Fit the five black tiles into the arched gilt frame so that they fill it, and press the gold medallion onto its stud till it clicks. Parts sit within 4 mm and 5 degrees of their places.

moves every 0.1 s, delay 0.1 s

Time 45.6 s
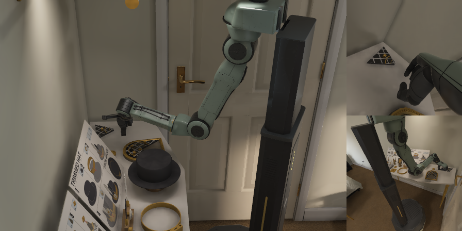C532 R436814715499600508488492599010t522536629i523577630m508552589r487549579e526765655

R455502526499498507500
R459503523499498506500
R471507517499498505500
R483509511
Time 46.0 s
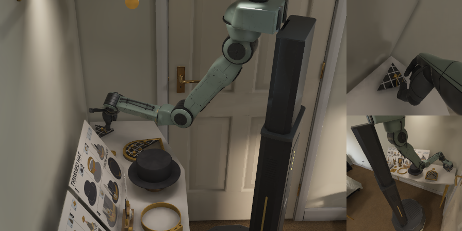C532 R415815726491599505486493599010t522536629i523577630m508552589r487549579e510755663

R492509505
R496506501501500502500
hold
hold
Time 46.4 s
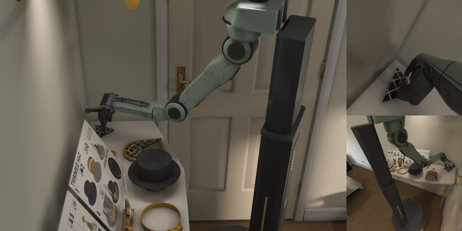C532 R410818730487599505485493599010t522536629i523577630m508552589r487549579e505751666

hold
hold
hold
R501506500
R501511500
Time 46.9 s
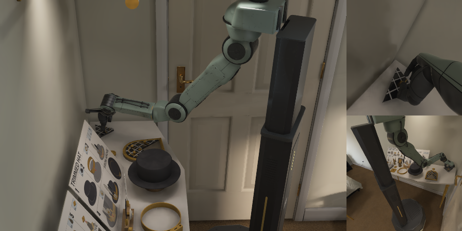C532 R410818729487599505485493599010t522536629i523577630m508552589r487549579e506752666

R500511500
R500509500i500499500
R500507500t500503500i501496500
R500504500t500504500
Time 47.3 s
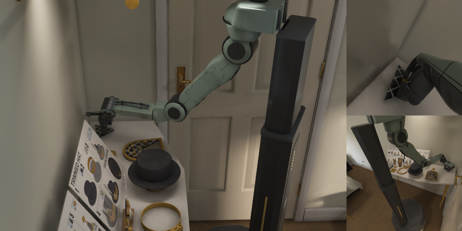C532 R410823729487599505485493599010t522536629i523577630m508552589r487549579e505751666

Ri500495500
R500501500t500502500i500496500
Rt500502500i500496500
Ri501495500
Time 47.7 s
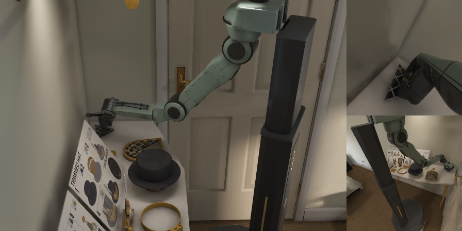C532 R410824729487599505485493599003t522539629i524572630m508552589r487549579e505751666

Rt500498500i501495500
Rt500499500i499500500
Rt500503498i500498498m500500499r500500499
Rt501508497i501495497m500500496r500500496
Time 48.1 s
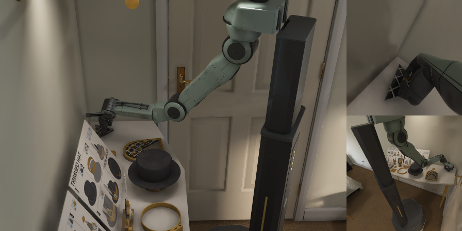C532 R410824730487599505485493599002t522539628i524568631m508552589r487549579e505751666

Rt501509496i501493496
R500496500t501508497m500500496r500500497e500497500
R500490500t501508497i502492496m500500496r500500497e500491500
R500483500m500500496r500500497e500483500
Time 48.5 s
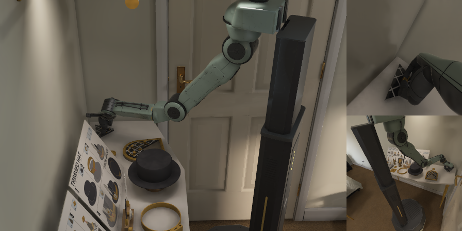C532 R410824729487599505485493599000t522541628i525568630m508552585r487549575e505751666

R500477500m500500496r500501497e500479500
R500473500i501492496m500500496r500501497e501479500
R500474500e501480500
R500476500t501508497m500501497r500501497e501480500
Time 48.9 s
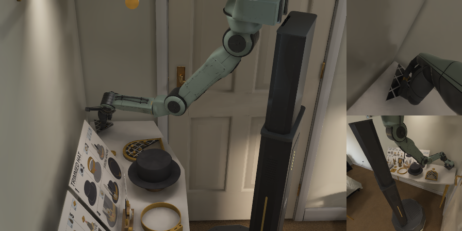C532 R410814729487599505485493599000t523542628i525568630m508552579r487550571e505743666

R500478500e500480500
R500481500e499479501
R500480500m500501499r500501499e500479500
R500479500e500479500
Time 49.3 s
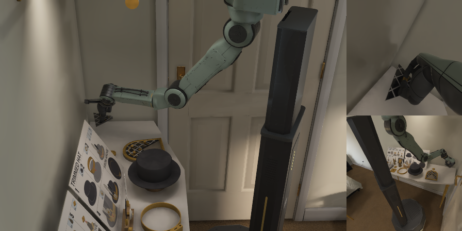C532 R410805729487599505485493599000t522542628i525568630m508553576r487551568e505734666

R500479500e500479500
R500479500e500479500
R500479500e500479500
R500479499e500479500
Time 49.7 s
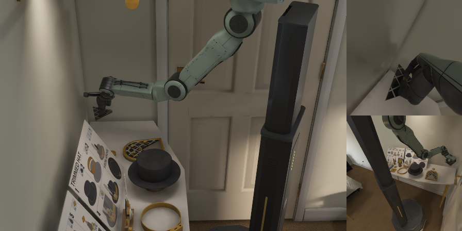C532 R410795730487599505485493599000t522542628i525568630m508554576r487552568e505724666

R500483499e499478501
R500489500e499482501
hold
hold
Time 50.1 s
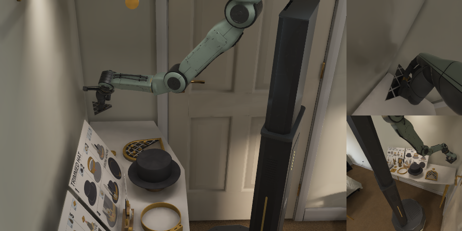C532 R410788729487599505485493599000t522542628i525568630m508554576r487552568e505715666

hold
hold
R501499499500499500500
R505499497500494500500
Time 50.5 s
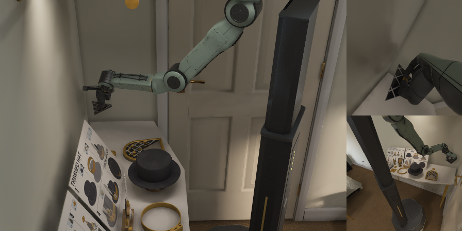C532 R410788729487599505485493599000t522542628i525568630m508554576r487552568e505715666

R509499495499488500500
R515503493499482500500
R518505491500477500500
R519507489500475501500
